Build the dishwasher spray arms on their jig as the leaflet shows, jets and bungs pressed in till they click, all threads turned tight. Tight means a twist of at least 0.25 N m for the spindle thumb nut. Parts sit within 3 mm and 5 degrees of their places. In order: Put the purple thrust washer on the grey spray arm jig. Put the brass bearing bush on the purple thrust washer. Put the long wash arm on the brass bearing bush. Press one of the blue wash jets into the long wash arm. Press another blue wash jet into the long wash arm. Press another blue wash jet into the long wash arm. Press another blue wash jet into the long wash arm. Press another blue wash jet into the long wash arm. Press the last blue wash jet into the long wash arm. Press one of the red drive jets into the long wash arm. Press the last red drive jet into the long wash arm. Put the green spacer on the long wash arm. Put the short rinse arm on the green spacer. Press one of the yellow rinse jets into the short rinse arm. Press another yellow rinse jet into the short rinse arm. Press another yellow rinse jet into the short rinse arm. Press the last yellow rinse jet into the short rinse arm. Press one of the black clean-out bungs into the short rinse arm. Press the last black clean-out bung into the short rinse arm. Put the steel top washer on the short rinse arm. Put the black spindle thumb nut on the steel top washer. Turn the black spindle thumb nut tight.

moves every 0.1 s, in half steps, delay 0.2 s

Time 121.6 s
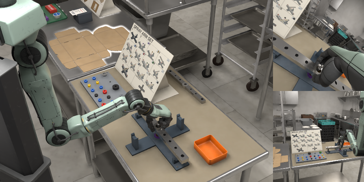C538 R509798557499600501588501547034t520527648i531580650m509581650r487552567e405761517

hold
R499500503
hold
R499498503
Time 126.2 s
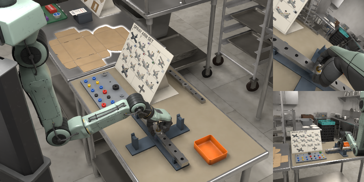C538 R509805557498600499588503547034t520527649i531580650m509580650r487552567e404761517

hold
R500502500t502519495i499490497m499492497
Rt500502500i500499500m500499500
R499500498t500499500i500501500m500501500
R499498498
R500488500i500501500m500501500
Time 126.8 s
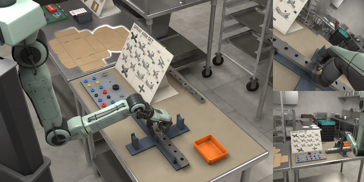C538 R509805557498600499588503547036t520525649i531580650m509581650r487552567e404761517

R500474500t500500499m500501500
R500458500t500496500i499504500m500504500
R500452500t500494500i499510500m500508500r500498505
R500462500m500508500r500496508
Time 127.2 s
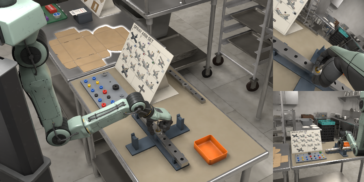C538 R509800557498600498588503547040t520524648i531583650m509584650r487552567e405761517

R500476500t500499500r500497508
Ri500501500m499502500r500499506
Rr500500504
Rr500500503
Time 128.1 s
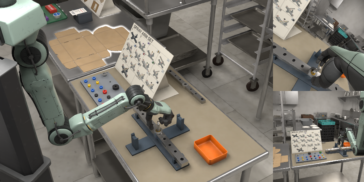C538 R509794557497600498588503547053t520520649i530593651m508590649r487548579e407761518

Rt501476499i493522498m500470452
Rt500481497i493516496m501484463
Rt500490497m501498481
Rm501499490
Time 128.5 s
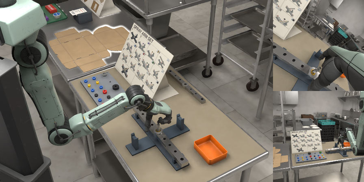C538 R509794557497600498588503547075t519492649i522621650m507553600r487548579e407761518

Rm500500494
Ri500501500
R500498500t500506502i500494502
R500492500t500510502i500489502
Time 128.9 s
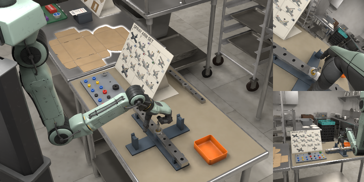C538 R509794557497600498588503547083t519487647i519625648m508553590r487548579e407761518

R499484503t500512501i500487501
R486480518502498499500t500512500i500489500
R470482539502494499500t500509500i500490500
R456490552500486500500t500509500i500490498
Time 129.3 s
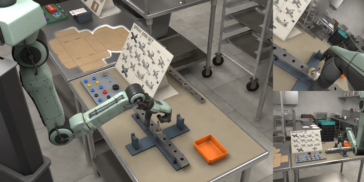C538 R508791559498600499588502547062t519501649i520610650m508553590r487548579e407761518

R448496560502480499500t500508498i500489492
R447502562504474498500t500510491i501490486
R448504564504468498500t501510485i502491483
R446506563504468500500t502510483i502492489
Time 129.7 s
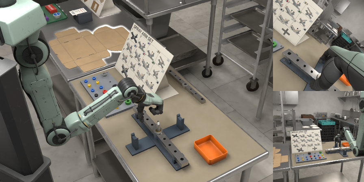C538 R498790571499600499581501559042t520513646i520595642m508553590r487548579e402761517

R446506563504468500500t502508488i502491495
R447506562504468500500t501508494i501490499
R448508564504466500500t501509498i501495500
R448512564504466498500t500508500i500495500
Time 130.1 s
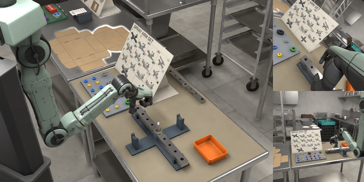C538 R486791585500600501564499577024t522525629i523583631m508553589r487548579e400762516

R447514562504468498500i500497500
R447514562504468500500t500501500
R449514561504468500500t500501500
R449518561504468500500t500499500
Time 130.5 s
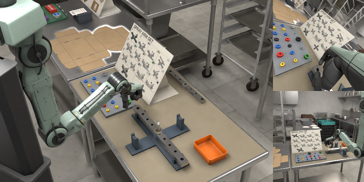C538 R474794599501600503542497591014t522533629i523579631m508552589r487548579e400762516

R449520561504468500500t501502498i501496498m500500499r500500499
R452524558504472498500t500502500i500499500m500500501r500500501
R456526552504476498500t500501500i500501500m500500501
R464524541503482501500t500501501r500500501
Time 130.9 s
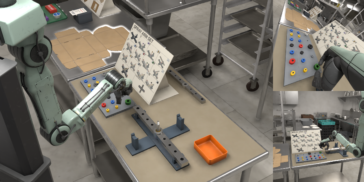C538 R463798612501600505520495598011t522534628i524576630m508552589r487548579e402761519

R475520532503490501500i500501500
R483518521
R491514513
hold
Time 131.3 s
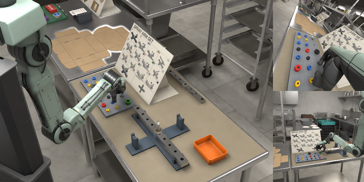C538 R456803620500600506511494599012t522535629i523578630m508552590r487548580e403761520

hold
R500500500
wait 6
R492508506
R485518511
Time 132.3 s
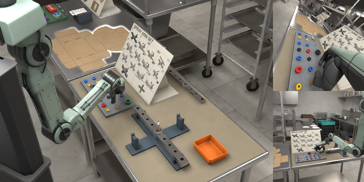C538 R456804620500600506512494599012t522535629i523578630m508552590r487548580e403761520

R485524511
R489526510
R493532503
R498532501
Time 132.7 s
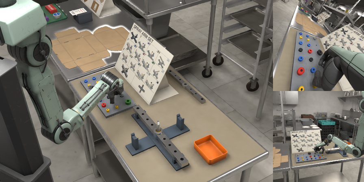C538 R453809623500600506512494599012t522535629i523578630m508552590r487548580e403761520

R500524500
R500516500t500501500i500498500
R500510500t500505500i500495500
hold
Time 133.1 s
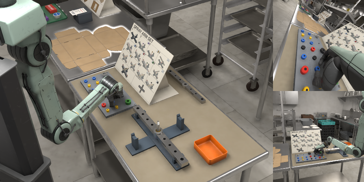C538 R452814623500600506512494599012t522535629i523578630m508552590r487548580e402761520

Ri501495500
Rt500497500i500499500
Rt500503497i501495497m500500498r500500498
R500502500t501509495i502490495m500499496r500500496
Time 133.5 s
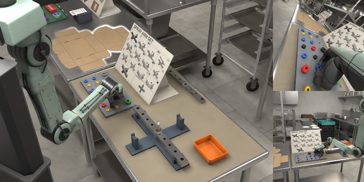C538 R452815623500600506512494599007t522538629i524574631m508552590r487548580e402761520

R500500500t501514493i502488493
R500488500t502512495i502489495m500500496r500500496
R501472497t502513494i502488495m500500496r500500497
R506448490m500500496r500500497
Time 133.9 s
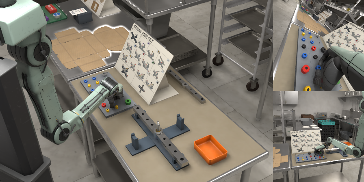C538 R452815623500600506512494599004t522539628i524572629m508552586r487548576e402761520

R517430479t502514494i502487494m500500496r500501497
R535432457m500500496r500501497
R551442434
R560454421m500501497r500501497
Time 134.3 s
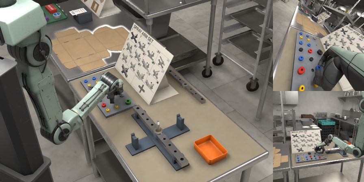C538 R455803619501600507512493599004t522539628i524572630m508552581r487549572e402761519

R565464417
R566470416
R567474413m500501498r500501498
R569478412
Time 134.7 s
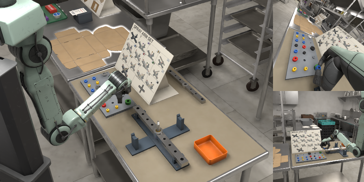C538 R469793602500600508512492599004t522539628i524572630m508553577r487550569e403761518

R567482413
R567486413
R568488410
R568492410
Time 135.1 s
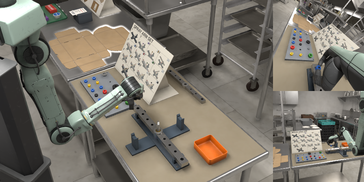C538 R483788583500600508511492599005t522539628i524572630m508554576r487551567e410761519

R569494412
R569496412
R570500410
R568504410
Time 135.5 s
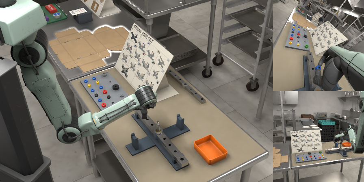C538 R498786564500600508511492599005t522539628i524572630m508554576r487551567e421759518

R568510410
R567516413
R566522414
R560532421
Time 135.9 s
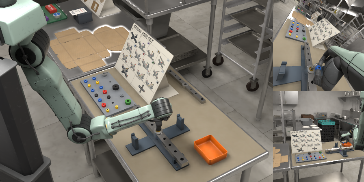C538 R514788544500600508511492599005t522539628i524572630m508554576r487551567e434755513

R552540431
R540542448
R527538463
R516528477
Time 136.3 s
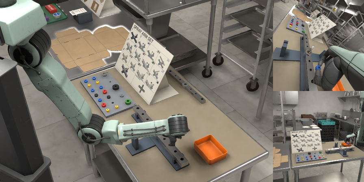C538 R526795528499600508511492599005t522539628i524572630m508554576r487551567e445751507

R508518489
R505508496
hold
R500500500
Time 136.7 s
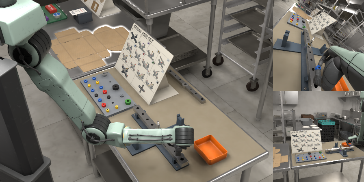C538 R529801524500600507511493599005t522539628i524572630m508554576r487551567e447749506

hold
hold
R495504504
R491508509
R491510509
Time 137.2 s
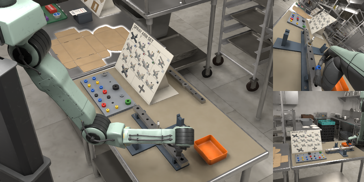C538 R530801524500600507511493599005t522539628i524572630m508554576r487551567e447750506

R494510505
R497512504
R499512503
R500510500
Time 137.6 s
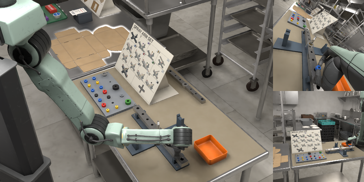C538 R528803525500600507512493599005t522539628i524572630m508554576r487551567e445750507

R500508500
R500508500
R500510500
hold
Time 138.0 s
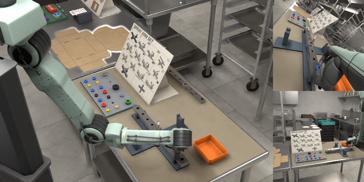C538 R528805526500600507511493599005t523539628i524572630m508554576r487551567e445750507

hold
hold
R498510501t503516492i503486493
R498514501t503518491i503484492
R498518501
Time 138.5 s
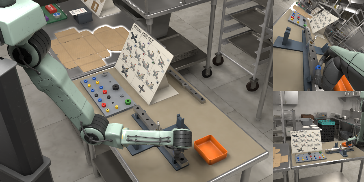C538 R528805526500600507511493599005t523539628i524572630m508554576r487551567e445750507

R498520501i503483492
R498522501
R498520501
hold
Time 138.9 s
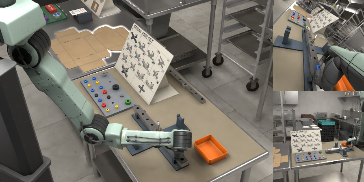C538 R528807525500600507511493599005t523539627i524572629m508554576r487551567e445750507

hold
R498512501
R498506501t501514494i503486493
R498502501t500505498i501495498
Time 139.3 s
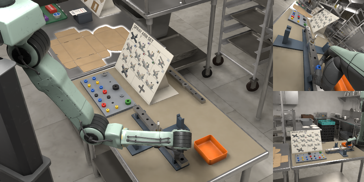C538 R528807525501600507511493599005t523539627i524572630m508554576r487551567e445750507

R497500499t500500499i499500500
R497498499t500499500i499501500
R498496501
R500488500t500499500i500500499
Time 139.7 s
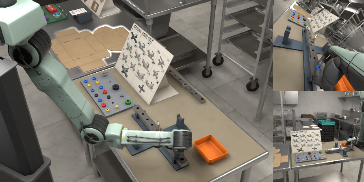C538 R528807526500600507512493599006t523538628i524573630m508554576r487551567e445750507

R496476502t501496501i500502499
R481460511t500497500i499503500m500500501r500500501
R463450524t500499500m500499506r500498506
R441456539i499502501m500498509r500499506
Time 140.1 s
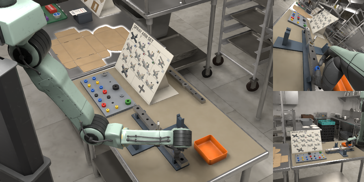C538 R527803526500600507512493599010t523535628i524575629m508554576r487551567e443751507

R423466552t499500500m500498509r500499507
R417476559500502500500i500501500m500500507r500499506
R417482563i500501500m500501505r500499505
R419488567501502502500r500499503
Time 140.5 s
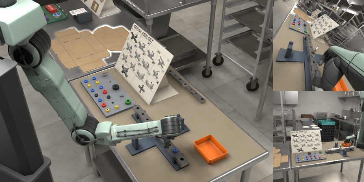C538 R513794535501600507512493599011t523535628i523577630m508551585r487550575e428757512

R420490569r500500502
R420492571501502502500r500500501
R423494572503504501500
R425498575
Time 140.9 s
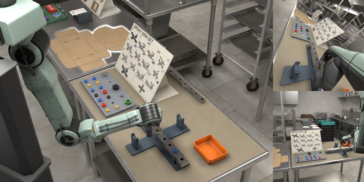C538 R495791549501600506514494599012t522535628i523578630m508552589r487549579e411761516

R427500576503502501500
R430500577503502501500
R431502579503502501500
R432504581503502501500
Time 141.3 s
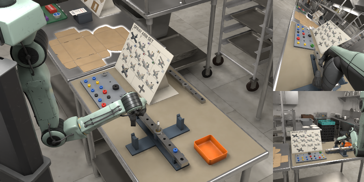C538 R479790566501600506516494599012t522535628i523578630m508552589r487549579e397761515

R434506582503502501500
R439508582503504501500
R443510582
R446512583502502499500
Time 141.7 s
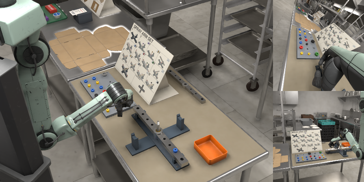C538 R463791584501600506518494598012t522535628i523578630m508552589r487549579e390761510

R447514585
R448518586504502500500
R449522588
R453524584503502501500
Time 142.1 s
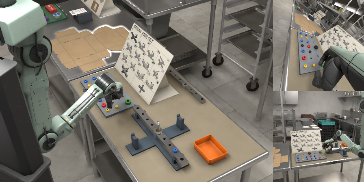C538 R450795604501600505520494598012t522535628i523578630m508552589r487549579e393761508

R459526577
R467526562
R474526548
R481520531
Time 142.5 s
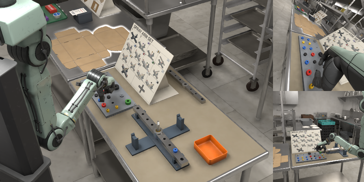C538 R441800619501600505521494598012t522535628i523578630m508552589r487549579e398761512

R488514517
R497508508
hold
R500500500
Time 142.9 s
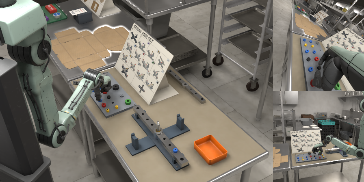C538 R437804625501600506521494598012t522535628i523578630m508552589r487549579e399762514

hold
hold
R494508507
R490518511
R490526511
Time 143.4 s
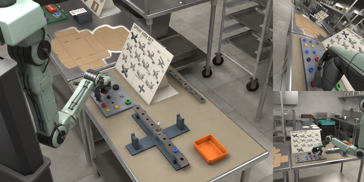C538 R437804625501600506521494598012t522535628i523578630m508552589r487549579e399762514

R493530508502502499500
R496530506
R498530501500500500500
R500526500
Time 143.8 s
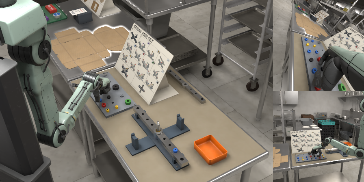C538 R435810627501600507522493597012t522535628i523578630m508552589r487549579e399762514

R500518500t500501500i500499500
R500510500t500505500i500495500
hold
Ri501495500
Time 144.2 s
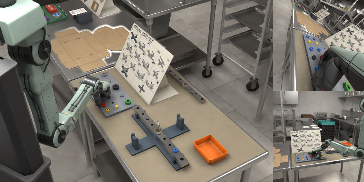C538 R435815628501600506522493597011t522535628i523578630m508552589r487549579e399762514

Rt500497500i500499500
Rt501502498i501495497m500500499r500500499
R500502500t501509496i501491495m500500496r500500496
R500500500t501514494i502488494
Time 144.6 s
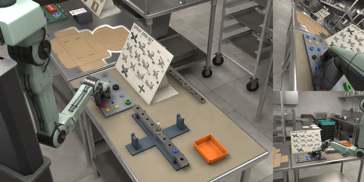C538 R435815628501600507522493597007t522537628i524574631m508552589r487549579e399762514

R500488500t501512495m500500496r500500496
R501474497t501513495i502488495m500500496r500500497
R510450489m500500496r500500497
R521432479t502514494i503487494m500500496r500501497
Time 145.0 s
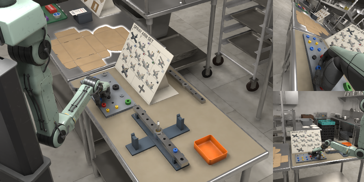C538 R435813627501600507522493597005t522539628i524572630m508553584r487549575e399762514

R534426464t502515493i502486493m500500496r500501497
R549430448
R559438437m500501497r500501497
R563446431
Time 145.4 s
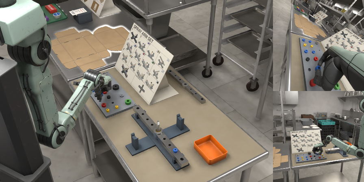C538 R441799621501600507522493597004t522539628i524572630m508553579r487550571e398761513

R565456427
R569464426i503486493m500501499r500501499
R573468424
R573474424
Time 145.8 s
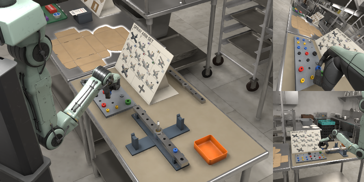C538 R457787604501600508522492597005t522539628i524572630m508554576r487551568e397761513

R573480421
R573484421
R573490421
R575494420
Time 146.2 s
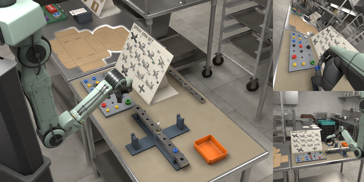C538 R471782590501600508521492597005t522539628i525572631m508554576r487551568e401762516

R575498420
R575502420
R575508420
R575514420
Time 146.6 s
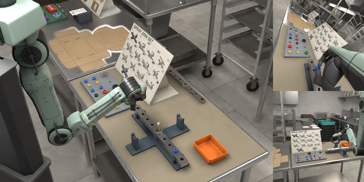C538 R487781572501600508521492597005t522539628i525572631m508554576r487551568e410761518

R573518421
R572522422
R570530423
R567538426
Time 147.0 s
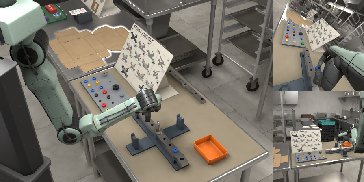C538 R503784555501600508521492597005t522539628i525572631m508554576r487551568e423759516

R562544433
R553546444t504515493
R540542457
R529536469
